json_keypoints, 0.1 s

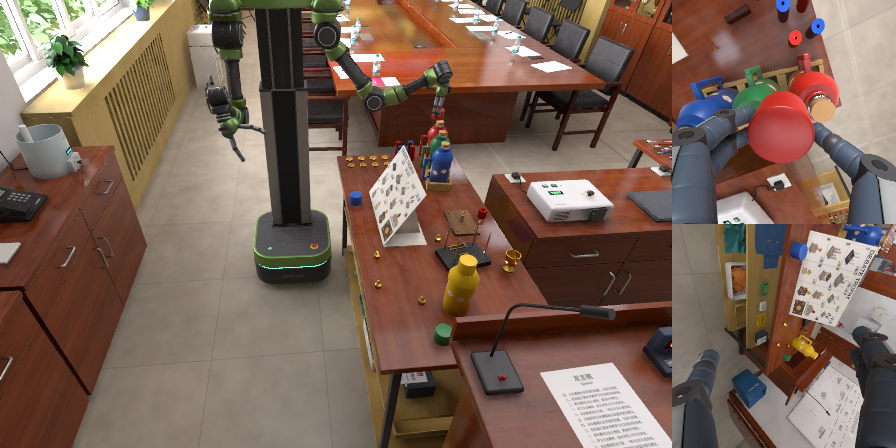R 459 -124 357, 25 76 -60, -28 65 70, 126, tips 0 -75 146, 12 74 147, -12 74 147. L 86 792 325, 0 0 -100, -88 48 0, 51, tips 0 33 144, 12 -35 146, -12 -35 147. Base. Camera 2099 85 1217, -78 7 -62, 8 100 1
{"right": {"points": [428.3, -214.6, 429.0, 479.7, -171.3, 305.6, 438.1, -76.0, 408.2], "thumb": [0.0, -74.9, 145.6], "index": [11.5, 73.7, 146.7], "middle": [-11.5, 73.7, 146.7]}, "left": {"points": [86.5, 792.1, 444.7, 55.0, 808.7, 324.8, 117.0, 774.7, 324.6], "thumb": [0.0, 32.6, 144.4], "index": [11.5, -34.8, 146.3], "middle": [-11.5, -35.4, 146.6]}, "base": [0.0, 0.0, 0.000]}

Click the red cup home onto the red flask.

{"right": {"points": [428.1, -214.6, 429.2, 479.5, -171.3, 305.8, 437.8, -76.0, 408.4]}, "left": {"points": [49.9, 817.2, 435.1, 28.2, 833.8, 314.9, 72.6, 800.0, 315.2], "thumb": [0.0, 1.6, 133.4], "index": [11.5, -6.8, 138.4], "middle": [-11.5, -7.3, 138.6]}, "base": [0.1, 0.0, 0.000]}
